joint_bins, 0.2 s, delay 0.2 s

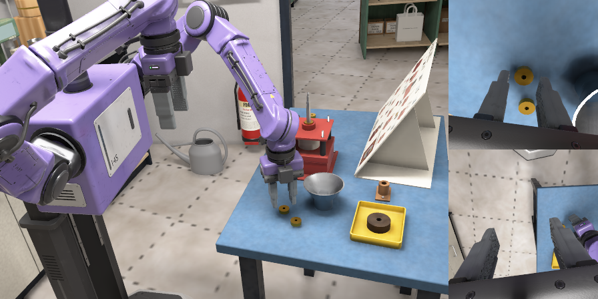R joints 154 45 71 110 95 128 -163, 339 -152 368, 0 0 -100, 0 100 0, 66. L joints 128 -1 36 88 -19 -60 -4, 509 27 42, 0 -1 -100, 93 37 0, 36. Torso joints 668. Base. Camera 634 -855 710, -24 83 -50, 97 22 -11

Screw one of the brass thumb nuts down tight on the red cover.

128 128 128 128 128 128 128 178 126 127 127 127 127 130 127 99 128 128 128 128
